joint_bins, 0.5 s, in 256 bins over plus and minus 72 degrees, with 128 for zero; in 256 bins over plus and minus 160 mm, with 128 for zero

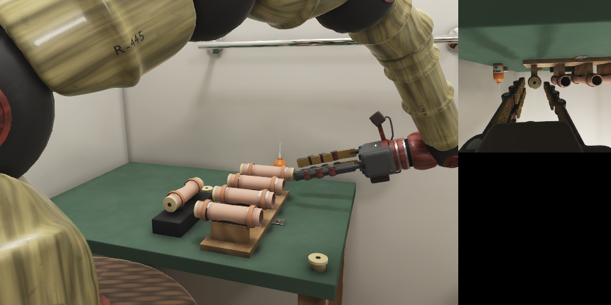R joints 54 64 14 56 57 100 38, 577 -373 74, 38 89 -27, -92 39 -1, 44. Torso joints 152. Camera -233 -183 336, 97 -3 -26, -4 -100 -2

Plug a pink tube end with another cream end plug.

121 97 132 149 112 102 134 84 128
